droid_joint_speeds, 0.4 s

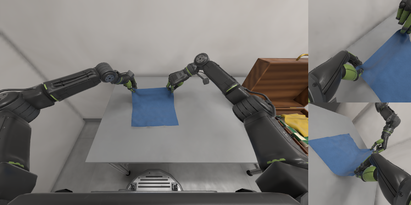R joints 71 27 -58 60 105 -82 -86, 580 -110 99, 19 18 -96, -32 94 11, 0, tips 12 41 125, 24 45 124, 5 51 126, -10 43 56, -22 42 51. L joints 81 43 -84 95 66 -54 48, 575 126 99, -4 -21 -98, -97 23 -1, 0, tips 17 -46 122, 23 -57 125, 6 -52 123, -10 -43 56, -22 -42 51. Torso joints 345. Base. Head 0 49. Camera 102 0 530, 66 0 -75, 0 -100 0

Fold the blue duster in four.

[0.02, 0.13, -0.08, 0.32, 0.08, -0.14, -0.08, 1.00, 0.000, 0.000, 0.000, 0.000, 0.000, 0.000, 0.000, 0.000, 0.000, 0.000, 0.000, 0.000, 0.000, 0.000, 0.000, 0.04, 0.18, -0.06, 0.42, -0.22, -0.03, 0.32, 1.00, 0.000, 0.000, 0.000, 0.000, 0.000, 0.000, 0.000, 0.000, 0.000, 0.000, 0.000, 0.000, 0.000, 0.000, 0.000, -0.002, 0.000, 0.000, 0.000, 0.00, 0.00]
